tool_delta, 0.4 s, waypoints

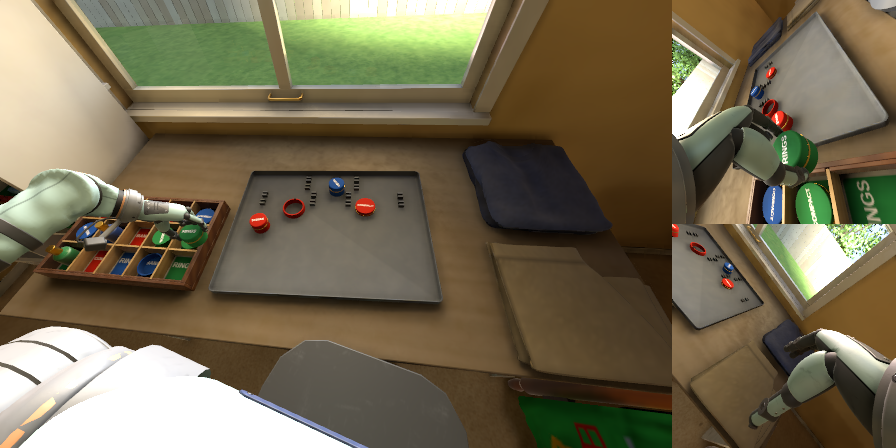R 414 207 10, 0 100 -1, -7 1 100, 81, tips 13 -10 103, 18 89 104, 3 90 105. L -368 445 283, 1 100 1, -92 1 -38, 29, tips 13 -10 105, 13 -66 105, 5 -38 53. Camera 549, -5 83 55, 100 6 0

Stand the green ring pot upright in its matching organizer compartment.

R500499500 L522571513500500486484t501487499i501511498m500500500
